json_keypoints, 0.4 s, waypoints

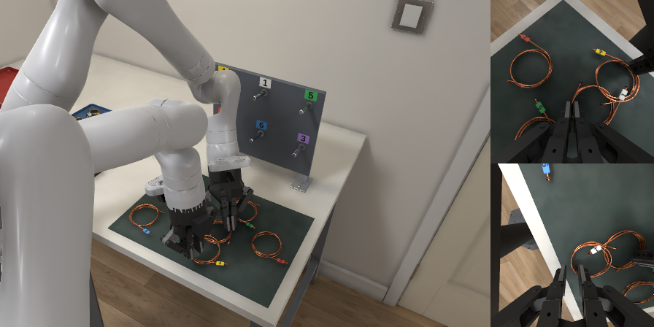R 375 183 50, 5 -3 -100, 95 30 4, 18. L 487 235 29, -9 -43 -90, -98 18 1, 3. Camera 205 -308 687, 39 68 -62, 88 -47 5
{"right": {"points": [368.8, 186.6, 170.0, 356.6, 176.9, 49.5, 393.0, 188.2, 50.9]}, "left": {"points": [497.3, 287.3, 136.2, 475.1, 237.5, 28.7, 498.1, 233.3, 28.4]}}

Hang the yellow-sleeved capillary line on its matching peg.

{"right": {"points": [375.7, 203.7, 168.5, 356.1, 202.9, 48.6, 393.8, 196.9, 48.5]}, "left": {"points": [497.2, 287.3, 136.3, 476.6, 237.2, 28.8, 496.3, 233.6, 28.5]}}
